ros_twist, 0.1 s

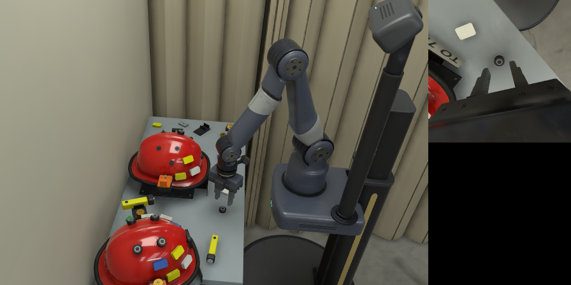R 348 104 59, 0 1 -100, -86 51 0, 42. Base. Camera 362 1166 1125, 2 -79 -61, -100 -7 5

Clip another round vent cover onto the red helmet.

twist: {linear: {x: 0.001, y: 0.003, z: -0.047}, angular: {x: 0.00, y: 0.00, z: 0.00}}
gripper: {position: 0.042}
cmd_vel: {linear: {x: 0.000, y: 0.000}, angular: {z: 0.00}}
